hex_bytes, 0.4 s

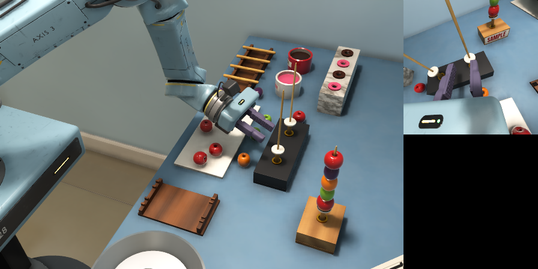R 84 647 692, 77 29 -56, -59 0 -81, 28. Camera 740, -4 68 73, 100 5 0

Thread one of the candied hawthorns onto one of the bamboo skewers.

6857DC4AE8044CB7E871C
